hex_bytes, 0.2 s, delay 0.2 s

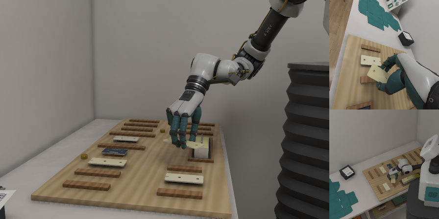R 64 243 784, -1 100 -1, -61 -2 -80, 36, tips 15 21 124, 24 72 126, 6 72 125, -9 41 57, -21 40 52. Base. Camera 341, 0 20 98, 100 -2 0

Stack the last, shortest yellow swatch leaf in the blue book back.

6FD71A7EE7FC7EDB32C678008008008008008008008008007FC80F7F9800800800800800800
